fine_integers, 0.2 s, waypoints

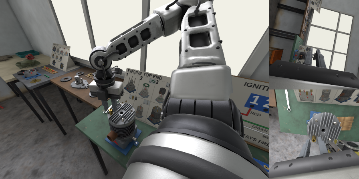R 325 -295 220, 0 0 -100, -95 -31 0, 27. L 480 269 219, 36 -93 0, 0 0 100, 13. Base. Head -60 34. Camera 84 -77 526, 41 -72 -57, -87 -50 0
32484,-29521,22037,25395,-18455,-58,2667,48023,26920,21925,15552,2827,2871,1264,0,0,0,-10510,6012

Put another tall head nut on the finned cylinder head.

32756,-30231,24411,25494,-18436,380,2667,48007,26928,21934,15551,2825,2873,1264,0,2,0,-10492,6009
